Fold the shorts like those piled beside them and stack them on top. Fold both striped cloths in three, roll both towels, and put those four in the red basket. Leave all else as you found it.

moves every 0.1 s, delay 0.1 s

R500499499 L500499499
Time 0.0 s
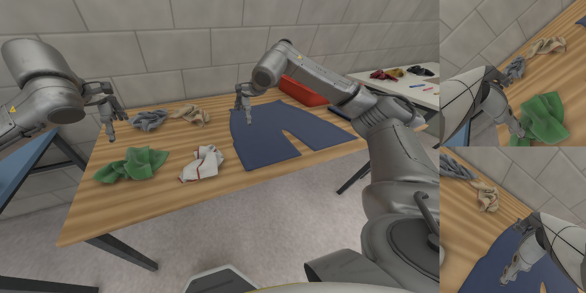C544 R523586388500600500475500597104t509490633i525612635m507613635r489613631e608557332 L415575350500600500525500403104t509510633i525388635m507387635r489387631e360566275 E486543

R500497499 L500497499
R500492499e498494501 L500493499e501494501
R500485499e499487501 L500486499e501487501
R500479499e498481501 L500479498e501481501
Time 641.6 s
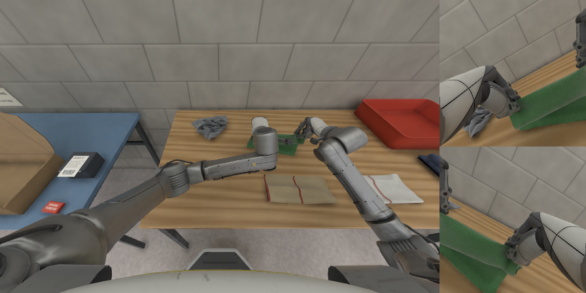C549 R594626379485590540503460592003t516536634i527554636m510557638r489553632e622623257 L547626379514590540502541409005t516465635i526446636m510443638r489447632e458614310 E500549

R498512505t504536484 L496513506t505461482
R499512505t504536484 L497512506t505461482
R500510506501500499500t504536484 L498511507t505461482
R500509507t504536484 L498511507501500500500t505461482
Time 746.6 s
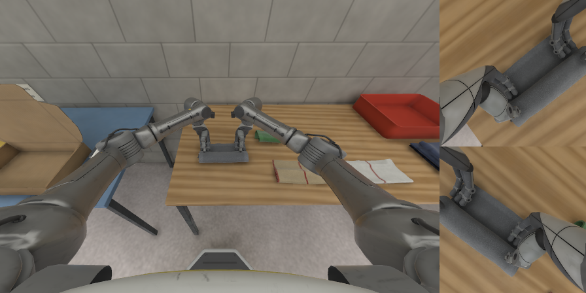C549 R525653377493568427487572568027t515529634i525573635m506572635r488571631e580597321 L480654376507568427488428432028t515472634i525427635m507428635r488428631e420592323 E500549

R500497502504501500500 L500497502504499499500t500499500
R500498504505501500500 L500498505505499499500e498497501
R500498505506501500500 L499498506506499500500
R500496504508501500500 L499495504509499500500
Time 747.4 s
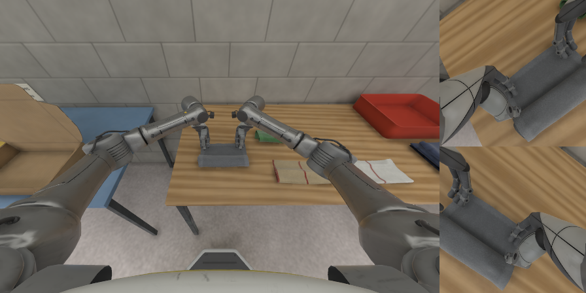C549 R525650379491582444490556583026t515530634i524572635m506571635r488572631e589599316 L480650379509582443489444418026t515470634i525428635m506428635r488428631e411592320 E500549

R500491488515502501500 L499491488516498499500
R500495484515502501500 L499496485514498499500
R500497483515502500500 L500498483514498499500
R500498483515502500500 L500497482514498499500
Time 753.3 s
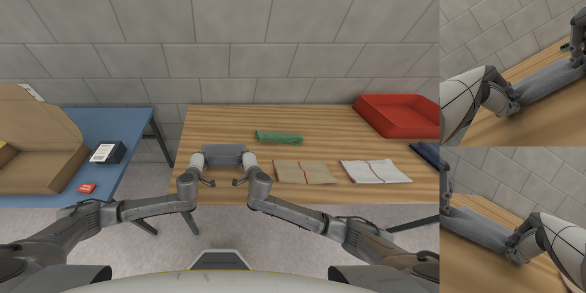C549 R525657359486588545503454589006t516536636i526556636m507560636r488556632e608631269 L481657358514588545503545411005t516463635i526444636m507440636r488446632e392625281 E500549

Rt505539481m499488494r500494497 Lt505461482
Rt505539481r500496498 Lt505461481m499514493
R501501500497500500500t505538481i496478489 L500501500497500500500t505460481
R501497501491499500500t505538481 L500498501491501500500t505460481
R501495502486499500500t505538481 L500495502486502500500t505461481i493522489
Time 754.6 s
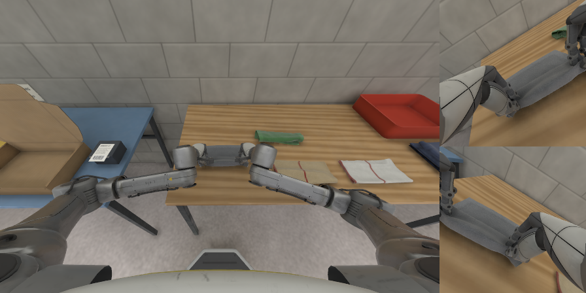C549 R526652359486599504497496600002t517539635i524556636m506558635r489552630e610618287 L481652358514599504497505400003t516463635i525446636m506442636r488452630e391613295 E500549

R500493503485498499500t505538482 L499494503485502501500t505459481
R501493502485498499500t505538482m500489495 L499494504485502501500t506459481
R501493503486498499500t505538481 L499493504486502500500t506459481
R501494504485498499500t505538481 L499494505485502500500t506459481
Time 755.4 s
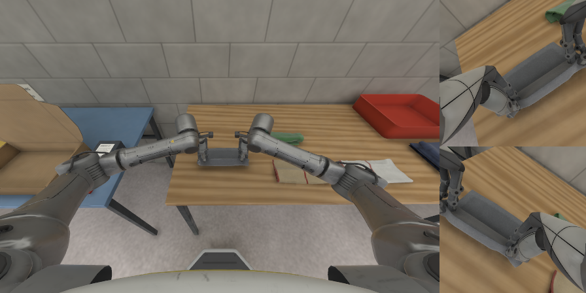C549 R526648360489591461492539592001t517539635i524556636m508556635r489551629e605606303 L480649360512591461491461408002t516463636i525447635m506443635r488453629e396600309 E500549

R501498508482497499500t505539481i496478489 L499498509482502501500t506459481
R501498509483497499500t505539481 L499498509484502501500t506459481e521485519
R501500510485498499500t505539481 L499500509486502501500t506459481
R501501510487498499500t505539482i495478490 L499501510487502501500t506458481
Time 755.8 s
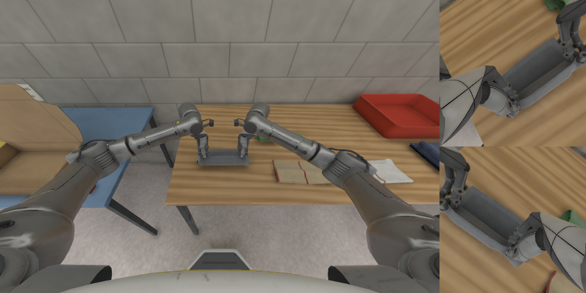C549 R526647362491578439489560579000t517539635i524555636m508556634r489551629e598601311 L480648362509578439488440421002t516463636i525447635m506444635r489453629e403595316 E500549

R501502510488498499500t505539482 L499503510487502501500t506458481m500511495
R501503510488498499500t505539482 L499503511488502501500t506458480i495520490
R501503510488499499500t505539481 L499503511488502501500t506458480
R501502508490499499500t505539481 L499502508490501501500t506458480
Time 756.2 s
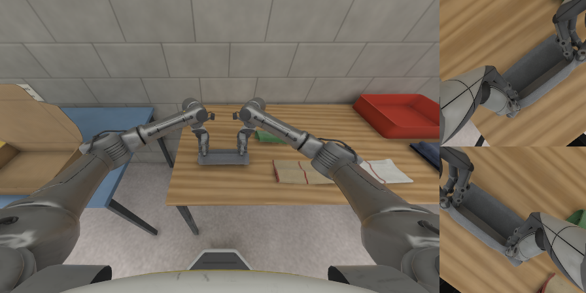C549 R526648366493565425487574566000t517540635i526555636m508556635r489551629e589597317 L481648366507565425487426434002t516463636i525447635m506444635r489453629e412591321 E500549

R501501504t505539481 L499501504495501501500t506458480
Rt505539481m498489496 L498500500t506458480
Rt505539481 Lt506458480
Rt505540481m498489495 Lt506458480
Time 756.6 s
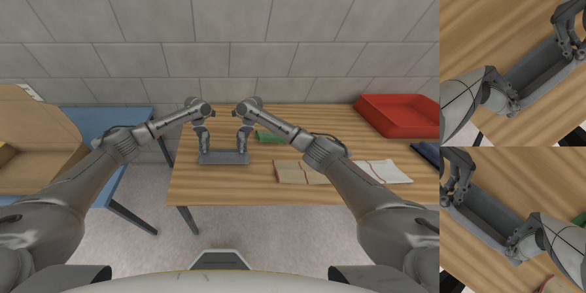C549 R526648368494558419487580558000t517539635i526555636m508556635r489551629e583595320 L481648368505558419486420442002t516463636i525447635m506444635r489453629e418590324 E500549

Rt505540481 Lt506458480
R502501502500500500500t505540481 L498501502t506458480
R502502504499500500500t505540480 L498502504499500500500t506458480
R501502507t505540480 L499502506t506458480
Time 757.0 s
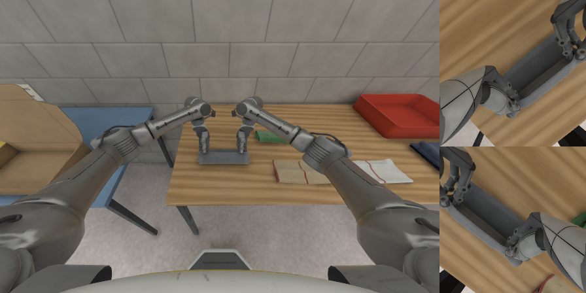C549 R526648368494558419487580558000t517539636i526555636m507556635r489551629e583595321 L481648368505558419486420442002t516463636i525447635m506444635r489453629e419590324 E500549

R501502508499500499500t505540481 L499502507499500501500t506458480
R501502508499500499500t505540481 L498502508499500501500t506458480
R502503507t505540481 L498503508t506458480
R502503507500500500500t505540481 L498503507499500500500t506458480
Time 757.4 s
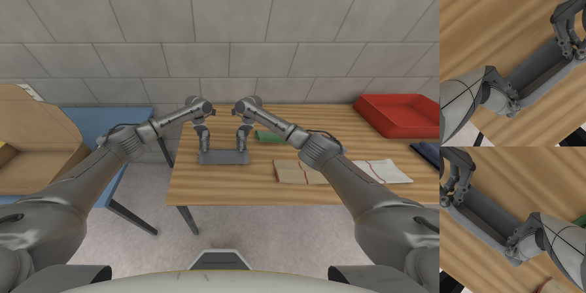C549 R526649371495556417487582556000t517539636i526554636m507556635r489551629e579593323 L481649371505556417486418444002t516463636i525447635m506444635r489453629e423589325 E500549

R501503508t505540481 L498504507500500501500t506458480
R501504508t505540481 L498504507501500501500t506458480
R502505507501500499500t505540481 L498504507t506458480
R502505507502500499500t505540481 L498504507t506458480
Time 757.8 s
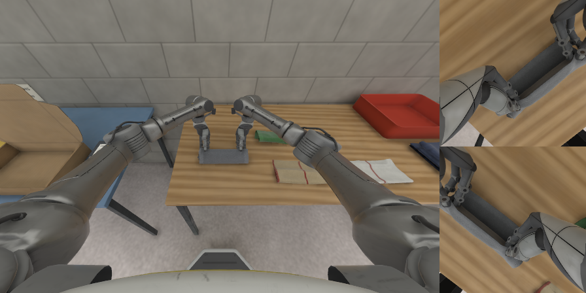C549 R525650375494555417486582555000t517539636i526554636m507556635r489551629e575592324 L481650374505555417486418444002t516463636i525447635m506444635r489453629e428587327 E500549

R502504507t505540481 L498504507502500500500t506458480
R502504507502501499500t505540481 L498504507503500500500t506458480
R501504506504501499500t505540481 L498505505504500501500t506458480
R501505505505501500500t505540481 L498505505505499501500t506458480
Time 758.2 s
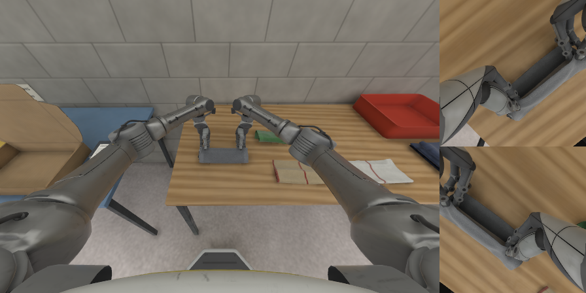C549 R526652378494556418486581557000t517539636i526554636m507556635r489551629e571591325 L481652378506557418486419443002t516463636i525447635m506444635r489453629e431587327 E500549

R502505504506500500500t505540480 L498505505505499500500t506458480
R502505505506501500500t505540480 L498505505505499500500t506458480
R501505505505501499500t505540480 L499505504505499500500t506458480
R501504504504501499500t505540481 L499504503505500501500t506458480
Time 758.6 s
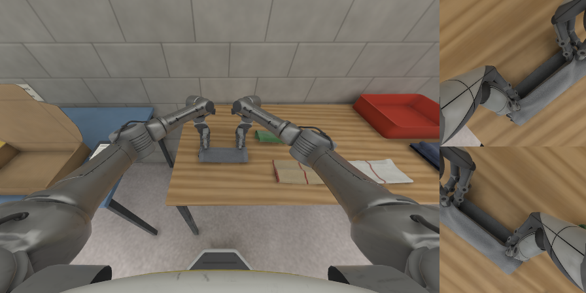C549 R526654381494562422486577562000t517539635i526555636m507556635r489551629e572592325 L481654381506562422486423438002t516463636i525447635m506443635r489453629e431587327 E500549

Rt505540481 Lt506458480
R501500499502500500500t505540480 Lt506458480
Rt505540480i494478489 L498500499t506458480
Rt505540480 Lt506458480
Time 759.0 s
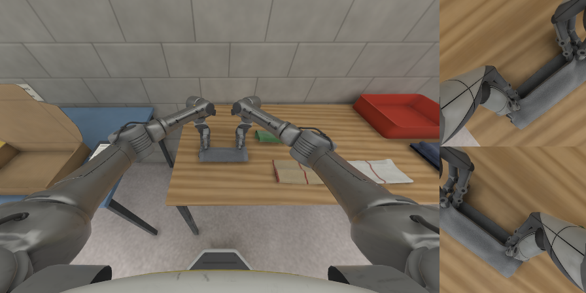C549 R526655382493565424487575565000t517539635i526555636m507556635r489551629e573592324 L481655382506565424487425435002t516463636i525447635m506443635r489453629e430588327 E500549

Rt505540480 Lt506458480
Rt505540480 Lt506458480
Rt505537483i495480491m499491495r500501500 L499498498t505462483i495518492m500510495r500498501
R501498498501500500500t502521491i498492496m499500498r500508502 L500497498501499500500t502478491i499503498m500501498r500490502
R500497497502501500500t499499497i500510500m500511499r500515502 L500496497502499500500t500499498i500489500m500490500r500482502
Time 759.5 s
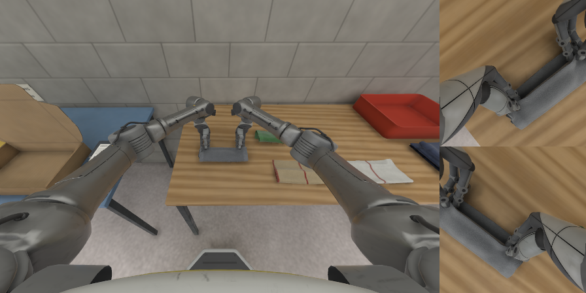C549 R525655382493565424487575565000t517540635i525555636m507556635r489551629e573592324 L481655382506565424487425435002t516463636i525447635m507443636r489453629e430588327 E500549

R500496497502501500500t498490499i499511499m500513500r500518501 L500496497503500500500t499508498i500483500m499488499r500479502
R500496497502500500500t498488500i499515499m500513500 L500496496t498510499i499482500m500488499r500486500
R499496497502500500500t498489501i499511499m500507501r500507500 L500497496502500499500t498510500i499489499m500492500r500492500
R500496497502500500500t499496500i500506500m500502500 L500497497t499503501i499497500m500497501
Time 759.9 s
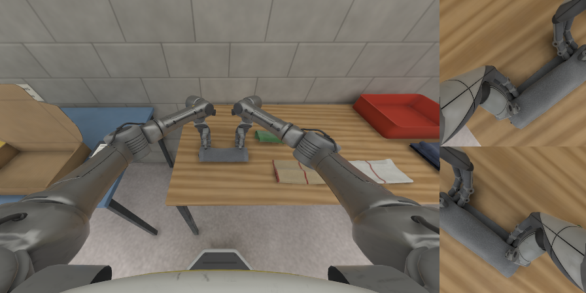C549 R526654382493567426487573567019t516533634i525567635m506570635r489569631e576593323 L481654381506567426487427433021t516468634i525431636m506431635r488431631e427589326 E500549

R500496497t500499500i500501500 L499496497502499500500i500502500
R500496499502500500500t500501500i501499500 L500496499503499500500t500498500m500501500r500499500
R500497502504501500500 L500497502504500500500
R500498505506501500500i500499500e503497501 L500497505505500499500
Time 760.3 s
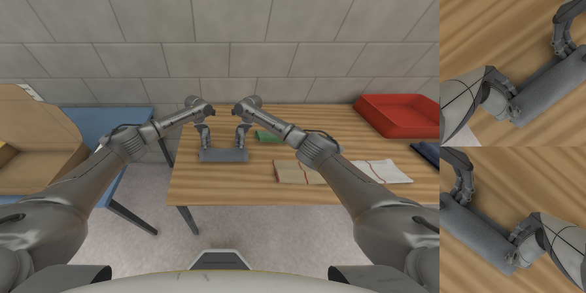C549 R525653381493569428488571569027t515529634i525572635m506572635r489572631e578594323 L481653381507569428488429430027t515471635i525428636m506428636r488428631e424589325 E500549

R500498506506501500500 L500498507506499500500
R500494505508501500500 L499495505508498500500
R500488501512502501500 L500488501512498499500
R501483497516502501500 L499482497516498499500e471500493
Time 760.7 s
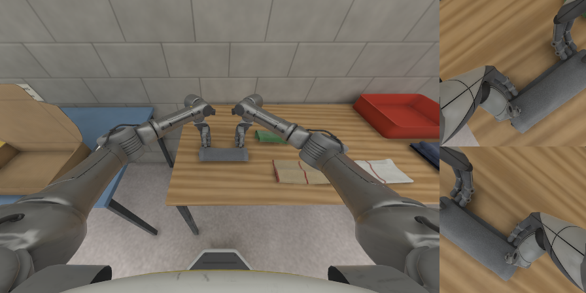C549 R525652384492575435489564576026t515529634i525572635m506572635r489572631e581593322 L481653384508575435489436424026t515470634i525429636m506428635r488428631e421589325 E500549

R501481495517503501500 L499480495517498499500
R500483492517503501500 L499483492517498499500
R500489487517503501500 L500490487516498499500
R500494483517502500500 L500495482516497499500
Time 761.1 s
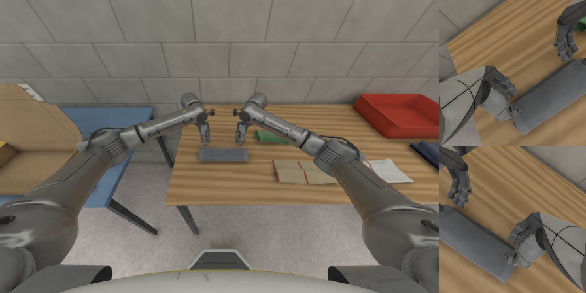C549 R526646384489588455491545589026t515529634i525571635m506572635r489572631e593596317 L481646384511589455490456411026t515470634i525429636m506428635r488428631e408590321 E500549

R501496481517502500500 L500496480517497499500
R500496480517502501500 L499497479517498499500
R500497479517503501500 L500497480517498499500
R500498483514502501500 L500498484514498499500
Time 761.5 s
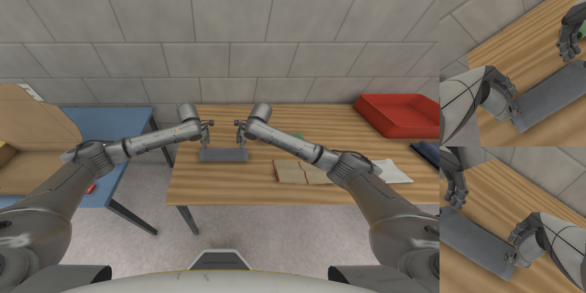C549 R526644378487597478494521598026t515529634i525571635m506572635r489572631e603602308 L481644378513597478493479403026t515470634i525429636m506428635r488428631e398596313 E500549

R500499491 L500499491
L499500497502500500500
R499501500500500500500
hold
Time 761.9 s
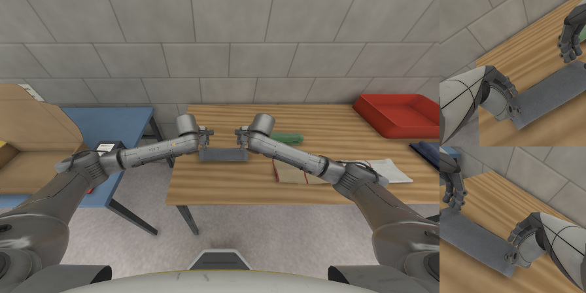C549 R526643375486599491495508600026t515529634i525571635m506572635r489572631e606606303 L481643375514599491495492400026t515470634i525429636m506428635r488428631e395600309 E500549

R500499498 L500499499
R501501496503501500500t500498500i500502500m500502500r500503500 L501501497503499500500t500503500i500498500m500498500r500498500
R502507493510502500500 L501507493510498500500
R502512490515502500500 L501512489516498500500e496521482
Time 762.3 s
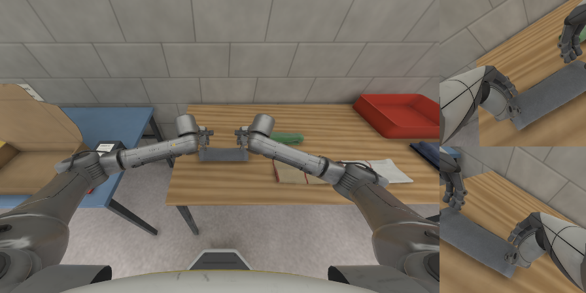C549 R526644374486599493496507600027t515529634i525572635m506572635r489572631e606607302 L481644374514599492495493400026t515470634i525428636m506428635r488427631e395600308 E500549

R501513488518502501500 L501514487518498499500e496524478
R500512490515502501500 L501513489515498499500
R500513493508501500500 L501513493
R500512498 L500512498
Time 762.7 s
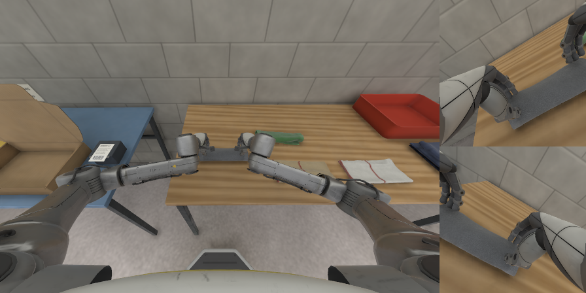C549 R526649372485598514499485599030t515528634i525573635m506574635r489575631e608616291 L481649372514598515498515401030t515473634i525427636m506426635r488426631e393609301 E500549

R500512500501500500500 L500512500
R500510500e499502498 L500510499
R500506499 L500506499
R500504498 L500504499501500500500
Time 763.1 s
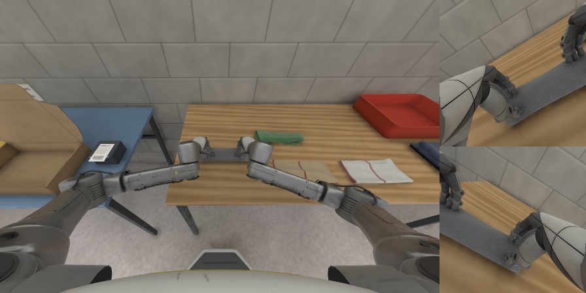C549 R526654371486598517499483599030t515528634i525573635m506574635r489575631e607619289 L481654371514598516499516401030t515473634i525427636m506426635r488426631e394612298 E500549

R500504499 L500504499
R500503499 L500503499
hold
hold
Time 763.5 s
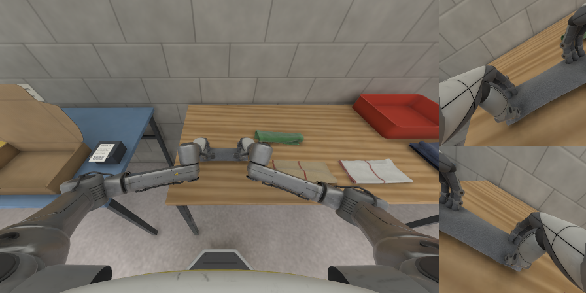C549 R526655372486597517499483598029t515528634i525573635m506574635r489575631e607619289 L481655372514598517499517402029t515472634i525427636m506426635r488426631e394613298 E500549

hold
Rt500503500i500498500m500498500r500498500 Lt500498500i500504499m500503500r500503500
Rt501505500i500496500m500496500r500496500 Lt501496500i500506500m500504500r500504500
R500500499501500500500 L499501499501500500500m500504500r500504500
Rt501504500i500496500m500495500r500496500 Lt500497500i500504500m500505500r500505500
R499500499501500500500t501504500i500496500m500495500r500496500 L500500498501500500500i500506499m500505500r500505500
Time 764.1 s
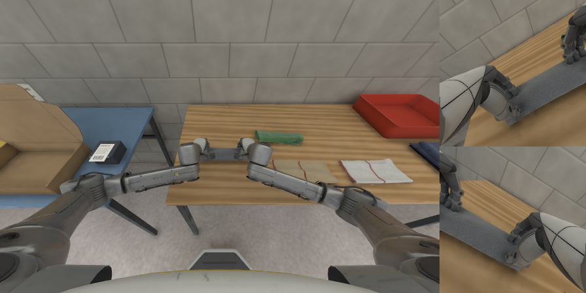C549 R526655372486597518499482598024t515531634i525571635m507571635r489572631e607619288 L481656372514597517499518402022t516468634i525431636m507429635r488429631e394614297 E500549

R500500499501500500500t501504500i500495500m500495500r500495500 L500500498501499500500t500497501i500506500m500505500r500505500
R500501499501500500500t501504500i500495500m500494500r500495500 Li500506500m500505500r500505500
R500500498501500500500t501504500i500495500m500494500r500495500 L500501498501500500500t501495500i500506500m500505500r500505500
R500500498501501500500t501505500i500494500m500493499r500495500 Lt501493499i500508499m500506499r500506500
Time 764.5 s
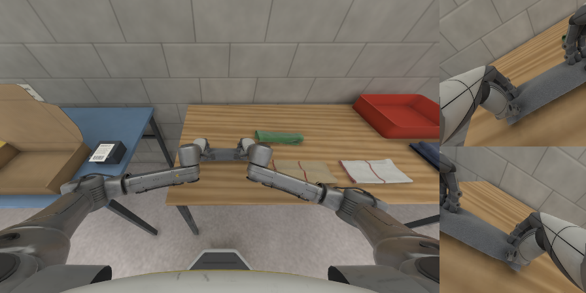C549 R526655372486597519499481598017t516534634i525567636m507568636r489567631e607620288 L481656372514597519499519402017t516467635i525435636m507434636r488434632e394614297 E500549

Rt501506500i500493500m500493499r500495500 L500500498501500500500t501492499i499508499m500507499r500506500
R500501499501500500500t501505499i500492499m500492498r500494500 Lt501497499i499509499m500507499r500506499
Rt501503499i499491499m500498499r500494500 Li499509499m500502499r500507499
Rt501506499m500497499r500494499 Li499509498r500507499
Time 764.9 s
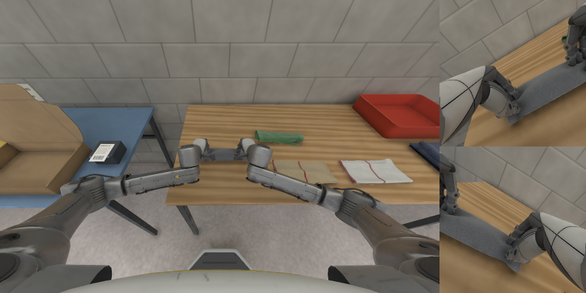C549 R526655372486597520500479598013t516534636i526563637m507564637r489562632e607620287 L481655371514597520499521402012t516466635i526440637m507437637r488440632e394615296 E500549

Rt502519494i498490496m499494497r500494499 Lt502483495i498510496m499506497r500507500
Rt504533488i496483492m499490496 Lt504470490i496515493m499510496
Rt506542481i495478489m499487494r500495499 Lt505461483i495520490m499513495
Rt505538483 Lt504465484
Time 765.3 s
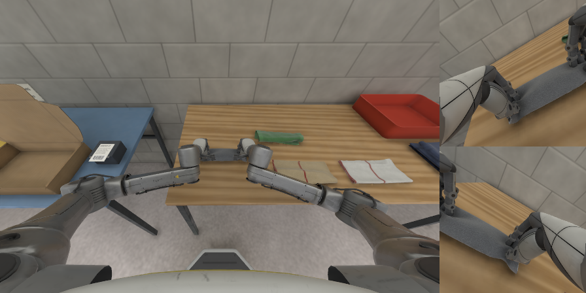C549 R526655372486597521500479598007t516537635i525560636m506560635r489556632e607621287 L481655371514597520499521402005t516463634i525444636m506438636r488445633e394615296 E500549

Rt504534484 Lt504466484m500512494
Rt504533483 Lt504466484
R500500499499500500500t504534483 Lt504466484i496522490
R500497499494499500500t504534483 L498498499494500500500t504466484m499512494
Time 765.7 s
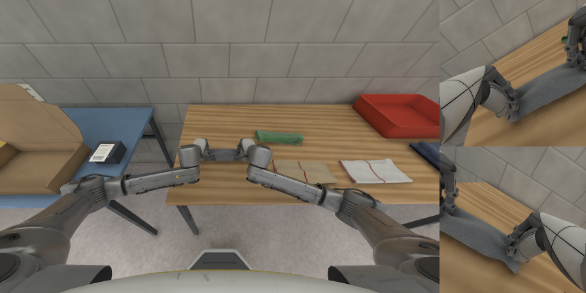C549 R526655371486597521500479598000t517542634i528557635m507559634r489554631e607621287 L481655371514597520499521402002t517460634i524443636m507440636r488446633e394615296 E500549

R501493499489498500500t504534483i493481491 L498495498489501500500t504466484i495523489
R501491499486498499500t504534483 L499492498486502500500t504466484m498513494r501508496e498480518
R501491498485498499500t504534483 L499491498485502501500t504466484
R500491496486498499500t504534484m499490496r500499500 L500491496486502501500t504466484m499513494
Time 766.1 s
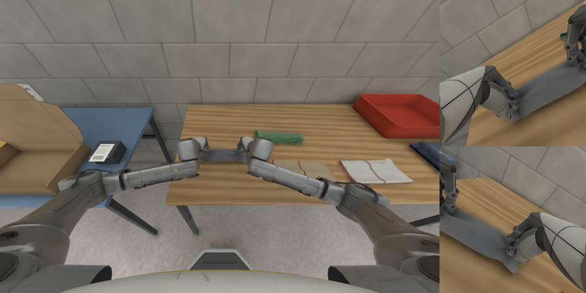C549 R526653371486599508498492600000t517542634i529557635m507559635r489554631e608616292 L481654370515599508498508400002t517460634i526444636m507440636r488447632e393610300 E500549

R500490495487498500500t504534484i492482492 L500491495487502501500t504465484i493522490
R500491495488498500500t504534483e500483516 L499491495488502500500t504465484
R501491495488498499500t504534483i492480491m500489495r500499500 L499491496488502500500t504465483m499512494
R501492496488498499500t504534483i495478490 L499493496488502501500t504465483i493523489m499513494
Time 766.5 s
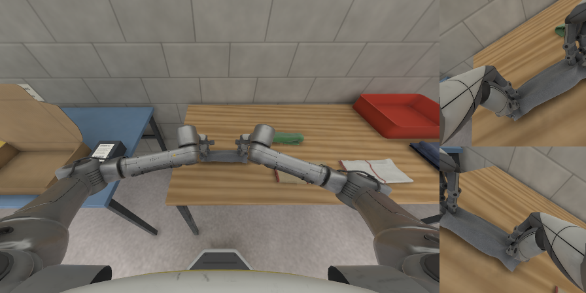C549 R526650368486598489495511599000t517543634i526558636m506558635r489553631e608610298 L481650368514598489495490401000t517459634i527444636m507441636r489452630e394603306 E500549

R501493496489499499500t504534483 L499492496489502501500t504464483
R501495497493499500500t504534483i494478490 L499494497493501500500t504464483
Rt504534483 Lt504464483
Rt504534483 Lt504465483
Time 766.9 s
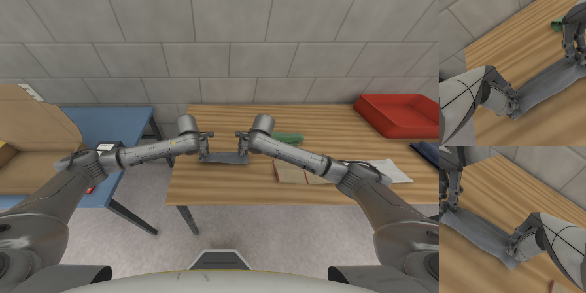C549 R526648366487596474493525597000t517542634i524559636m507558635r489552631e607605302 L481648366513596474493475403000t517459634i526444636m507441636r489453629e394599309 E500549

R501499500t504535483 Lt504464483
Rt504535483 Lt504464483
Rt504535483 Lt504464483
R501499500499500499500t504535483 L499499500499500501500t505464482m498514493
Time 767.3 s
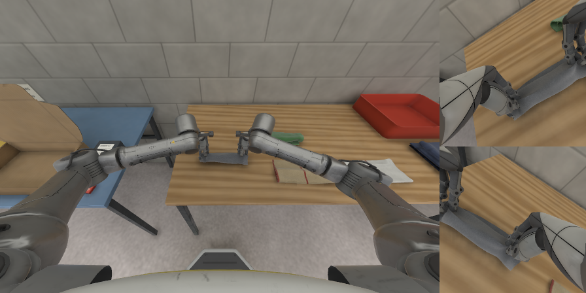C549 R526647366487596474493526596000t517543634i526558636m507558635r489552631e607605303 L481648366513596474493475404000t517459634i526444636m507441636r489453629e394599309 E500549

R501497500496500499500t504535482 L499497500496501501500t505464482
R501495501493499500500t504535482m499490495 L499495501492501500500t505464482
R501494502491499500500t504535482i494477489 L499494502490501500500t505464482
R502493502490499499500t504535482 L499493502490501501500t505464483
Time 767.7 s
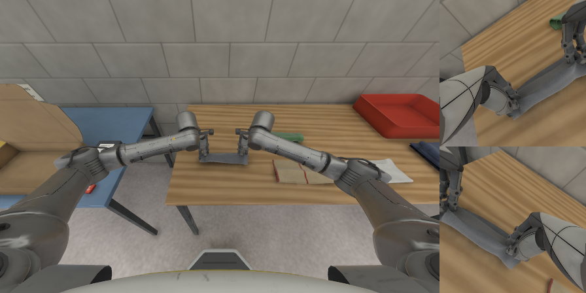C549 R526647366488594468492531595000t517543634i526558636m507558635r489552631e606603305 L481647366512594468492469405000t517459634i526444636m505443636r489453629e395597311 E500549

R502493502489498499500t504535482 L498493502490502501500t505464483
R501494502490498500500t504535482 L498493502491502501500t505464483
R501496501494499500500t504535482 L498496501494501500500t505464482
Rt504535482 Lt505464482i493524489
